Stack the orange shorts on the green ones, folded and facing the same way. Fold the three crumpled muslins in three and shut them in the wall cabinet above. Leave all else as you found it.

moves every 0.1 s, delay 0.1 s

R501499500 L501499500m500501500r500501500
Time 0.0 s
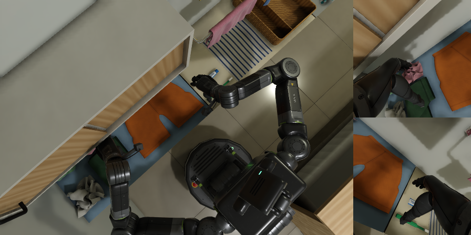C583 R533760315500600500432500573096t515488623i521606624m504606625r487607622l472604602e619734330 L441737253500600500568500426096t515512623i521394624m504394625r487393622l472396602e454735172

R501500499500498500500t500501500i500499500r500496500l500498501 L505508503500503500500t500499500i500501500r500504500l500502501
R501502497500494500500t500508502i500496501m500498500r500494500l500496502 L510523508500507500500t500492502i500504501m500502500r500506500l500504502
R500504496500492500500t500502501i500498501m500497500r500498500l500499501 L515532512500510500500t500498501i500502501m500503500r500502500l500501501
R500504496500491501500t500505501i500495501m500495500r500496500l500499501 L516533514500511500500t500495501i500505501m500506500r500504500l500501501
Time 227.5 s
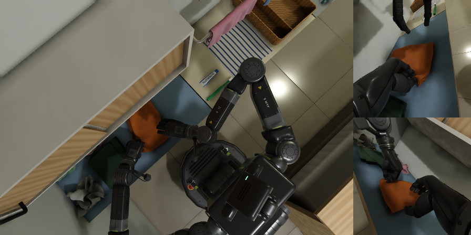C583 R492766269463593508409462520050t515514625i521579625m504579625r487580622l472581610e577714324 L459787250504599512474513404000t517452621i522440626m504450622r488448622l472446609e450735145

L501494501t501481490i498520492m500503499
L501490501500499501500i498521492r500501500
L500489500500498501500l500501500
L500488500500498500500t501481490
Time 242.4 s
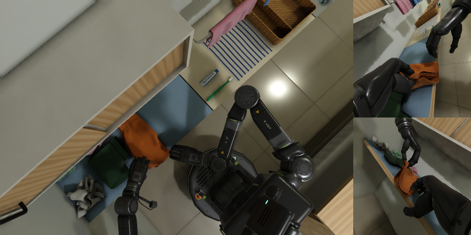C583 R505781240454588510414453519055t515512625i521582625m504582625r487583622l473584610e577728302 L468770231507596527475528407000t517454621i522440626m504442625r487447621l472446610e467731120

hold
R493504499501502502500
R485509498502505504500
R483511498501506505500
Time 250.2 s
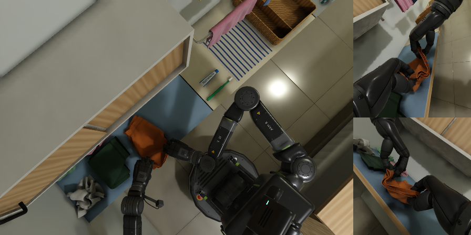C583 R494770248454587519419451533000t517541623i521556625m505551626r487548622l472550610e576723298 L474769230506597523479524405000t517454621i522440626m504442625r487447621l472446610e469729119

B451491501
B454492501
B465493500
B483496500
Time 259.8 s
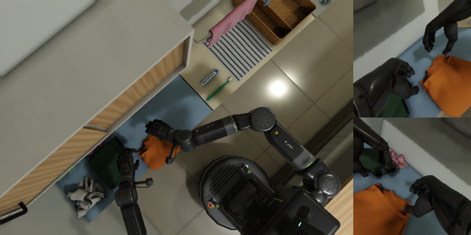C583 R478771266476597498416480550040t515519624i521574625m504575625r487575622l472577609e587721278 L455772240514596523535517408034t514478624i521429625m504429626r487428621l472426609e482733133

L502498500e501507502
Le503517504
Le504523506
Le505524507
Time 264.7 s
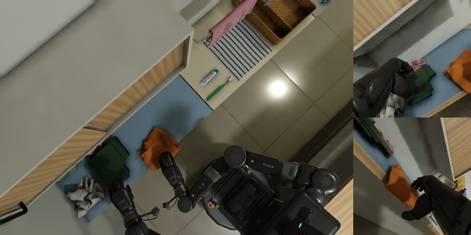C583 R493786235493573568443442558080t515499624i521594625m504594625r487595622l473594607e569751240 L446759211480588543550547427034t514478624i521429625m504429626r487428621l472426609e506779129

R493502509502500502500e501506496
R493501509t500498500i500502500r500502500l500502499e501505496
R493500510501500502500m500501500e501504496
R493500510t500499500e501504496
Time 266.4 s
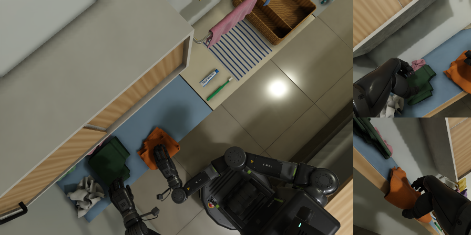C583 R485788243490571570446437556074t515505625i521592626m504594625r488592622l472594607e570756238 L446759211480588543550547427034t514478624i521429625m504429626r487428621l472426609e506779129

Rt500502500i500498500m500495500r500496500l500497501
R502496500t500499500i500497500l500497501
R502496500499500500500t500498500i500497500m500495500r500496500l500496501
R502496500m500495500
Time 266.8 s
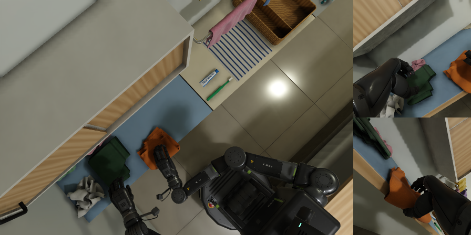C583 R485788243490571570446437556063t515510625i521587626m504589625r488588622l472590609e570756238 L446759211480588543550547427034t514478624i521429625m504429626r487428621l472426609e506779129

R502497499t500503500i501500500m500499500r500496500l500496500
R502496499t501513499i500495500m500497500r500496500l500496499
R502496499500500499500t500504500i500497500m500495500r500496500
R502496499t500502500i500496500r500496500l500498500
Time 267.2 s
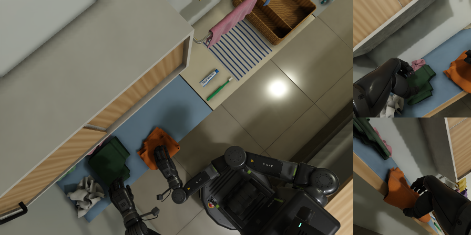C583 R486787243490571570445438556056t515513624i521584626m504585625r488583622l472584609e570755239 L446759211480588543550547427034t514478624i521429625m504429626r487428621l472426609e506779129

R503496499t500502500m500499500r500495500l500496500
R503495499t501513498i500494499m500498499
R502495499t500503500i500496500m500495500r500496500l500495500
R502496499t499500500i500495500
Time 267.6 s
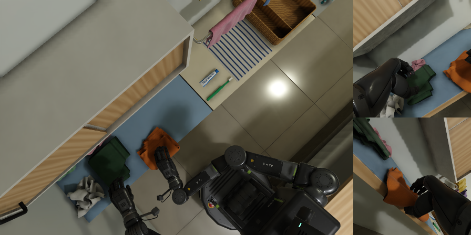C583 R486785243491571570445438556045t515519624i521579626m504580625r488577622l472579609e570755239 L446759211480588543550547427034t514478624i521429625m504429626r487428621l472426609e506779129

R502496499t499500501i500495500m500496501r500496500l500496500
R502496499m500495500
R502496499499500500500t501506499i500497499m500498499r500495500l500496500
Rt500501500i500498500m500498500r500497500
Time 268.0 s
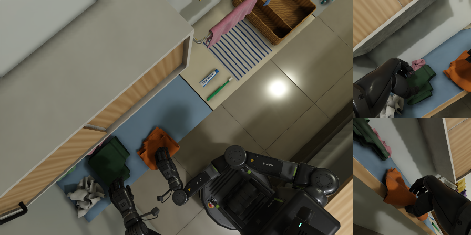C583 R487784242491571570445438556037t515521625i521573625m504574626r488573622l472575609e570755239 L446759211480588543550547427034t514478624i521429625m504429626r487428621l472426609e506779129

R502497501t500504500i500496500m500495500r500495500l500495500
Rm500496500
Rt500504500i500496500m500495500r500495500l500496500
Rt500504500i500496500m500495500
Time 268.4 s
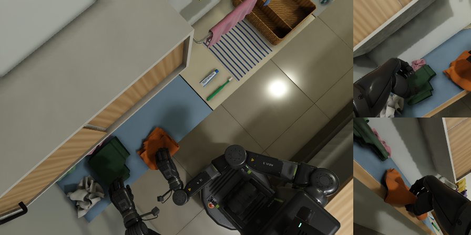C583 R487784242491572569445439557030t515524624i521569625m504570625r488568622l472570609e570754240 L446759211480588543550547427034t514478624i521429625m504429626r487428621l472426609e506779129

Rt500506499m500498500r500496500l501496500
R501500500t501517495i500492498m500496498r500496500l501496500
R502501500500500499500t503527490i500487496m500493497l500496500
Rt503526489i499486495m501493497r500498500
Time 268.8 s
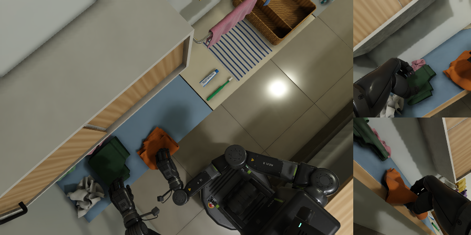C583 R487784242491572569445439557016t515533623i521563625m504565625r488563622l473565609e570754240 L446759211480588543550547427034t514478624i521429625m504429626r487428621l472426609e506779129

R502500500t503518492m501494498r500498500l500498500
Ri499488496r500498500l500498500
R501499500t503518492m500494499r500497499l500498500
Ri500487496l500498500
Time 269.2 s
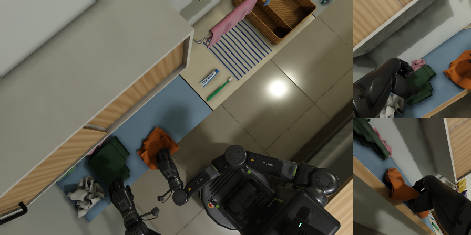C583 R487784242492572569444440557004t515542621i520561624m505561624r488560622l472561609e570755240 L446759211480588543550547427034t514478624i521429625m504429626r487428621l472426609e506779129

Rt503519491i500486495m500493498r500498500l500498500
Rt503520491i500485495r500498500l500498500
Rm500493498
Rr500498500
Rt503521490m500492497r500498500l500499500
Ri499484494r500498500
Rl500499500
Rr500498499
Rt502522490
hold
Rl500499500
Ri498484494m500492497
L502499500
R501496500499499500500r500498500 L504499498501500501500
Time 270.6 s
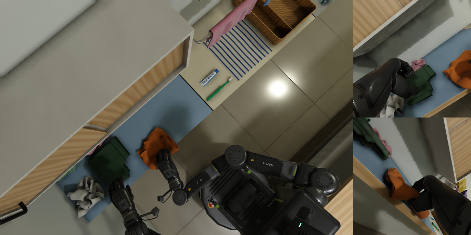C583 R487784242492572569444440557003t516542622i522560625m504560625r488556622l472557609e570755240 L446759211480588543550547427034t514478624i521429625m504429626r487428621l472426609e506779129

R501493500t503523489m501491497 L505499496
R501490501499499499500 L506499495502499502500
R500490502498499498500i498483494 L507500495502499502500
R500490502l501499500 L508501495501499502500
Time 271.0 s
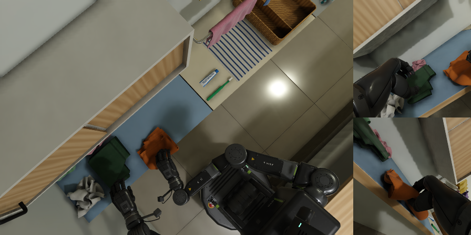C583 R487782242492573568443441557003t516542622i522560625m504559625r488555622l472557609e570754241 L447759210479587545550549429034t514478624i521429625m504429626r487428621l472426609e507781128

R500490501499499499500 L507500495501499502500
R500489501499499499500t503524489i499483493r500498499 L507500495502499502500
R500489502498498499500l500499500 L508500495502499502500
R499489503498498498500i500482493m500491496 L509500494502499502500e510507497
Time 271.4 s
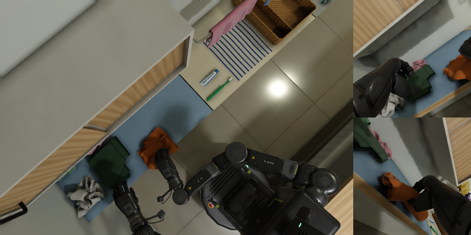C583 R486778243492575566440443557003t516541622i520560625m504559625r487555622l473556609e570752242 L450760208475585547550553431034t514478624i521429625m504429626r487428621l472426609e511783125

R499488503498498497500 L509500494502499502500e511507497
R498487503498497497500t503525488 L509500494502499502500
R498487503497497497500r500498500 L509500494502499502500
R498487504497497497500e498488506 L509501494501499502500
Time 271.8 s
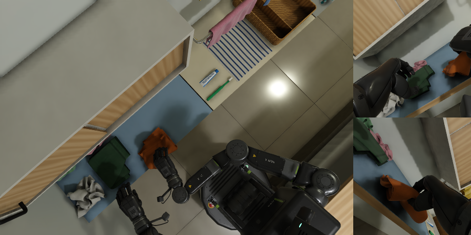C583 R485774244493577563436448556003t516541623i521560626m503559625r487554622l473555609e570749245 L453761205472583549549556433034t514478624i521429625m504429626r487428621l472426609e516786123

R498487504497497497500e497485507 L510500494502499502500
R497486504497497497500e497484506 L511500493502499502500
R497486505497497497500l500499500e497484505 L511501493502499502500
R497485506497498497500e497481505 L510500493502499502500
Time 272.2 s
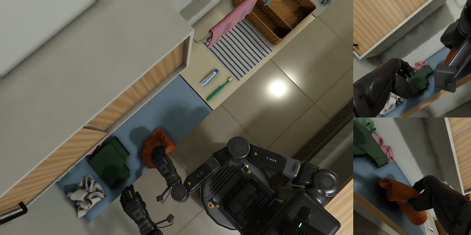C583 R483769246494580559431454556003t516541623i521560626m503559625r487553622l473555609e569744248 L457761202469580551548559436034t514478624i521429625m504429626r487428621l472426609e521789121

R497487505498498498500e497481505 L510501494502499502500
R498491503499498499500e498488503 L507500496
hold
R501498500499500500500 L502498500
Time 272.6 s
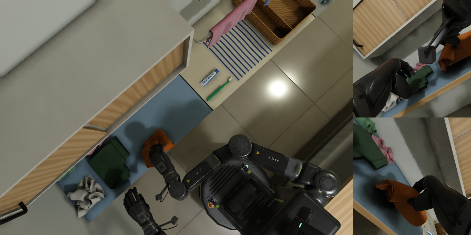C583 R482765247495582557428457555003t516541623i521560626m503558625r487553622l472554609e569737251 L460762200466578552548562438034t514478624i521429625m504429626r487428621l472426609e526792118

hold
hold
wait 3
R498492503499497499500e499490503 L507501498501499501500
R494486506498494497500e500481507 L514503496502499502500
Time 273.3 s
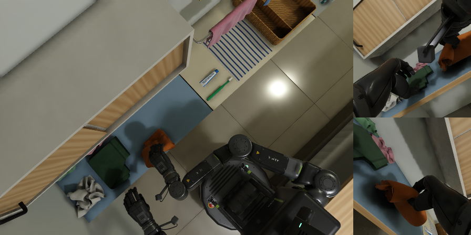C583 R482765247495582557428458555003t516541623i521560626m503558625r487553622l472554609e569737251 L460762200467579552548562438034t514478624i521429625m504429626r487428621l472426609e526792118

R493483507498492496500e500481507 L517503495503500503500
R493485507498492496500e501486506 L516503495503500503500
R492486507498492497500e500485505 L516504496503499502500
R493488506497493497500e501483505 L516504497503499502500
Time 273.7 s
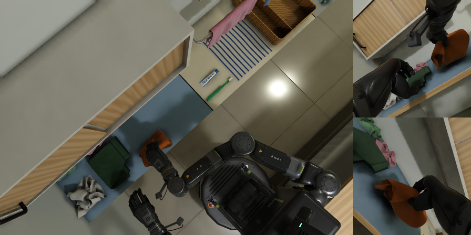C583 R478759250494584554421463549002t517541623i521560626m503558625r487553622l472554609e569730254 L465763198463575555546566440034t514478624i521429625m504429626r487428621l472426609e534795116

R494489506497493496500e501486504 L515503497503500502500
R493489506498492497500e502491504 L514503497503500502500
R493490505499491498500 L514504498502499502500
R493490505499490498500 L514503498502499502500
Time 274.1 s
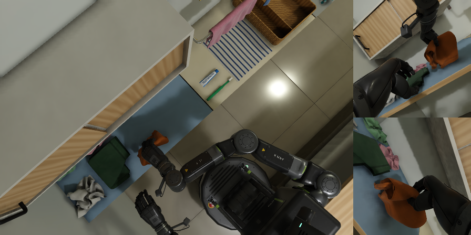C583 R475755252493586550414469541002t517542623i521560626m503558625r487553622l472554609e570724256 L471766197461572558545569444034t514478624i521429625m504429626r487428621l472426609e543797114

R494492505499489498500e504491508 L514503498502500502500
R494492505500489498500m501491497e504486507 L513503498502500502500
R494492504500490498500e503489505 L513503499502500502500
R494492504499490498500 L513502499502500502500
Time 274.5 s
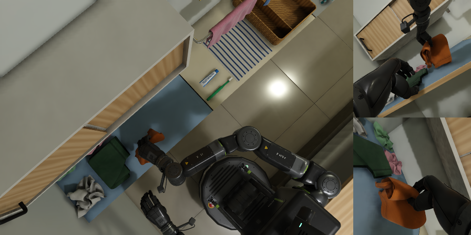C583 R471752254488587548408472527002t517542623i521560626m503558625r487553622l472554609e572720259 L476767196458569559543572446034t514478624i521429625m504429626r487428621l472426609e551799112

R494493505499490498500i499481493m501491496 L513503499502500501500
R494493505499490499500r500499500 L512502500502499501500
R494495503499489499500 L512502500502499502500
R494496503500490498500t501526487 L511502500502500502500
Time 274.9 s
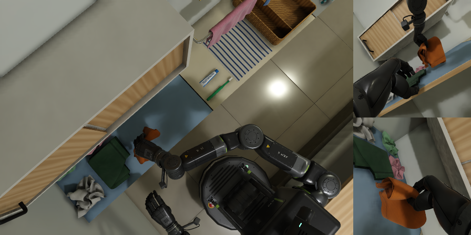C583 R468750256484588545404475513002t518541623i521559626m504557625r487553622l472554609e573719261 L481769196457566561542575449034t514478624i521429625m504429626r487428621l472426609e559799111

R497497502500494499500 L507501500
R500497500
hold
hold
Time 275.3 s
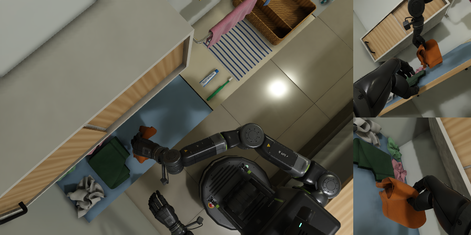C583 R465749257481588543403477504002t518541623i521559626m504557625r487552622l472554609e573719261 L484770196455564562541576450034t514478624i521429625m504429626r487428621l472426609e563799110

hold
hold
hold
hold
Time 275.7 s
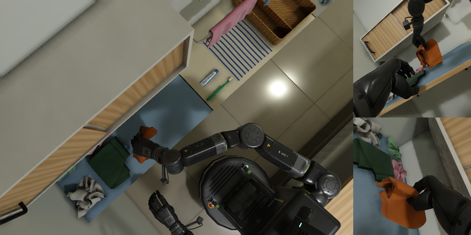C583 R466749257481588543403477504002t518541623i521559626m504557625r487552622l472554609e573719261 L484770196456564562541576450034t514478624i521429625m504429626r487428621l472426609e563799110

hold
hold
L502499500
hold
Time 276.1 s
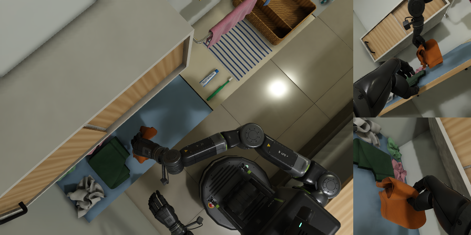C583 R466749257481588543403477504002t518541623i521559626m504557625r487552622l472554609e573719261 L484770196456564562541576450034t514478624i521429625m504429626r487428621l472426609e563799110

hold
hold
hold
hold
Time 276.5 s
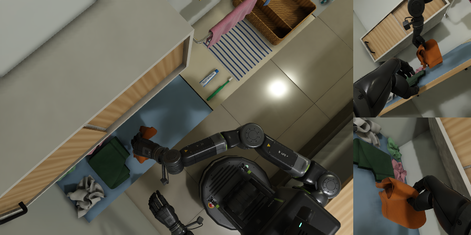C583 R466749257481588543403477504002t518541623i521559626m504557625r487552622l472554609e573719261 L484770196456564562541576450034t514478624i521429625m504429626r487428621l472426609e563799110

hold
hold
hold
hold
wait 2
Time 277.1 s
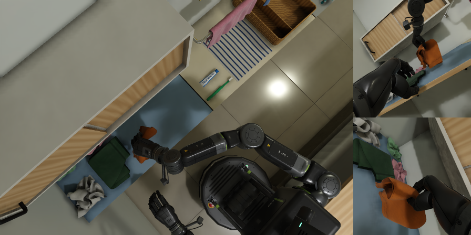C583 R466749257481588543403477504002t518541623i521559626m504557625r487552622l472554609e573719261 L484770196456564562541576450034t514478624i521429625m504429626r487428621l472426609e563799110

R503499500
R504499501 B501501501
R505499502 B502502501
R506498502 B504503502
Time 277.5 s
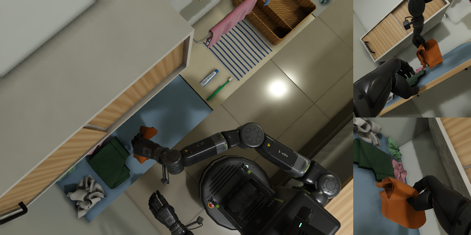C583 R466749257481588543403477504002t518541623i521559626m504557625r487552622l472554609e573719262 L484770196455564562541576450034t514478624i521429625m504429626r487428621l472426609e563799110

R508498502 B504504502
R509498502500501500500 B505505503
R511499503 B505505503
R512498503 B506506504
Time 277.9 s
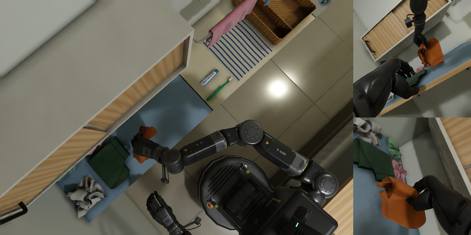C583 R466749257481588543403477504002t518541623i521559626m504557625r487552622l472554609e572719264 L481770195455564562541576450034t514478624i521429625m504429626r487428621l472426609e561799110

R514499504500501499500 B507506504
R515498504l500499500 B508507504
R515499505500501500500e510497512 B508508505
R516498505 B509508505
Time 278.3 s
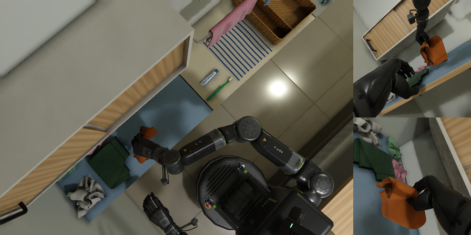C583 R466749257481588544403477504002t518541623i521559626m504557625r487552622l472554609e570719268 L477770194454564561542576451034t514478624i521429625m504429626r487428621l472426609e558799109

R518498504500501500500 B510509505
R519498505499501500500 B510509505
R520499506499502500500 B510510506
R520498506 B511510507
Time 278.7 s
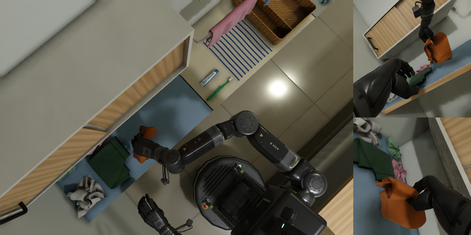C583 R466749257481588543403477504002t518541623i521559626m504557625r487552622l472553609e568719274 L471770192453564561543576452034t514478624i521429625m504429626r487428621l472426609e553799109

R521498506500501499500 B512511507
R521499506500501499500 B512511507
R522499507500502500500 B512511507
R522498507e515498513 B512511507
